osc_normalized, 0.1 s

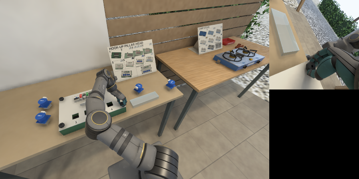R 470 2 80, 0 0 -100, -88 -47 0, 18, tips 10 24 104, 20 55 105, 3 54 105. Base. Camera 14 124 664, 64 -30 -70, -43 -90 0

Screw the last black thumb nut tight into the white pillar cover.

[0.000, 0.000, 0.000, 0.000, 0.000, 0.086, 0.86, -0.013, -0.041, 0.010, 0.006, 0.032, 0.007, 0.000, 0.019, 0.004, 0.000, 0.000, 0.000]
